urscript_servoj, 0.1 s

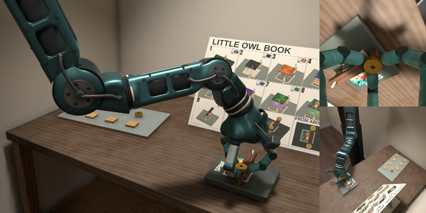R joints 28 14 85 -16 -59 -156, 470 -240 903, 4 -3 -100, -65 76 -5, 31, tips 0 -24 136, 20 12 136, -21 12 136. Torso joints 811. Base. Camera -104 -585 1330, 63 68 -39, 74 -67 2
servoj([0.4935, 0.2422, 1.4894, -0.2746, -1.0323, -2.7173])
rq_move(201)
set_thumb([0.000, -0.024, 0.136])
set_index([0.020, 0.012, 0.136])
set_middle([-0.021, 0.012, 0.136])
set_torso([0.811])
set_base([0.000, 0.000, 0.0000])

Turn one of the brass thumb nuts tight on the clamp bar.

servoj([0.4968, 0.2396, 1.4910, -0.2562, -1.0221, -2.7491])
set_index([0.021, 0.011, 0.136])
set_middle([-0.020, 0.012, 0.136])
set_base([0.000, 0.000, 0.0002])
